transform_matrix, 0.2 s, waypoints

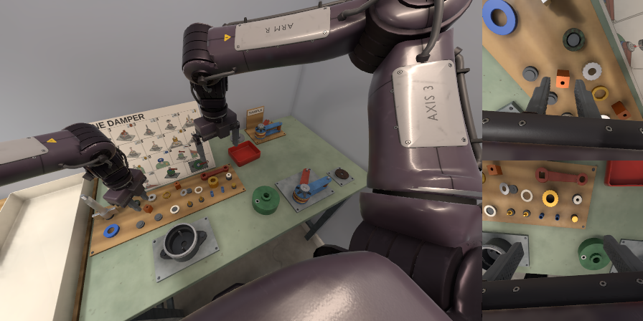R 501 -140 218, -1 0 -100, 19 -98 0, 110. L 533 157 59, 0 0 -100, 80 -60 0, 33. Base. Camera 129 -35 568, 62 -30 -73, -44 -90 0
right matrix: 0.983 0.186 -0.005 0.501 0.186 -0.983 -0.002 -0.140 -0.006 0.001 -1.000 0.218; gripper: 0.110
left matrix: 0.600 0.800 -0.004 0.533 0.800 -0.600 -0.005 0.157 -0.007 -0.001 -1.000 0.059; gripper: 0.033
base: 0.000 0.000 0.000

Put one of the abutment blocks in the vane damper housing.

right matrix: 0.983 0.186 -0.005 0.505 0.186 -0.983 -0.002 -0.131 -0.006 0.001 -1.000 0.198; gripper: 0.070
left matrix: 0.600 0.800 -0.005 0.533 0.800 -0.600 -0.005 0.157 -0.007 -0.001 -1.000 0.051
base: -0.001 0.000 0.001
